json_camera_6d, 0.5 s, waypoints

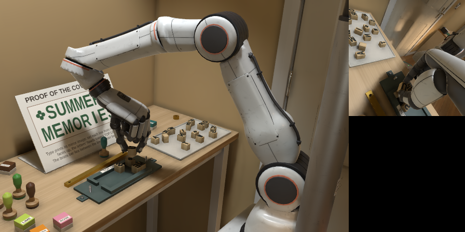R -127 92 1097, -1 92 38, 99 5 -10, 10, tips 21 44 176, 22 87 178, 9 63 89, -14 60 80, -31 60 72. Base. Camera 571, 5 -93 -37
{"arm": {"position": [-0.127, 0.092, 1.097], "rotation": [0.112, -0.379, 0.919, 0.994, 0.053, -0.099], "gripper": 0.010, "thumb": [0.021, 0.044, 0.176], "index": [0.022, 0.087, 0.178], "middle": [0.009, 0.063, 0.089], "ring": [-0.014, 0.060, 0.080], "little": [-0.031, 0.060, 0.072]}, "base": [0.000, 0.000, 0.000]}

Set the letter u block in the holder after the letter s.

{"arm": {"position": [-0.172, 0.116, 1.046], "rotation": [0.600, -0.266, 0.754, 0.799, 0.223, -0.558], "gripper": 0.000, "thumb": [0.023, 0.053, 0.174], "index": [0.023, 0.078, 0.175], "middle": [0.009, 0.063, 0.090], "ring": [-0.014, 0.060, 0.079], "little": [-0.031, 0.060, 0.072]}, "base": [0.000, 0.000, 0.000]}
